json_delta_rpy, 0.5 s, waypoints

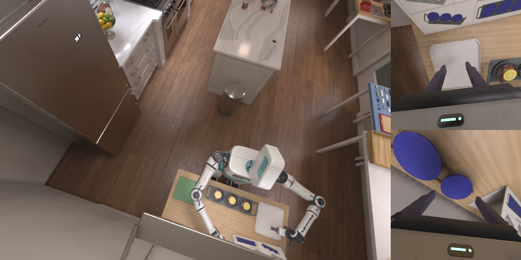R 671 -47 156, 40 28 -87, -57 82 0, 128. L 410 398 212, -1 0 -100, -1 -100 0, 62. Base. Camera 397 -417 1704, -38 -4 -92, -28 96 8

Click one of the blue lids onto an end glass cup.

{"right": {"position": {"x": -1.4, "y": 4.8, "z": -45.0}, "rotation": {"roll": -0.4, "pitch": 0.1, "yaw": 0.7}}, "left": {"position": {"x": 0.2, "y": 0.5, "z": 0.1}, "rotation": {"roll": -0.1, "pitch": -0.4, "yaw": -0.4}}, "base": {"forward": 0.1, "left": 0.0, "turn_left": 0.0}}
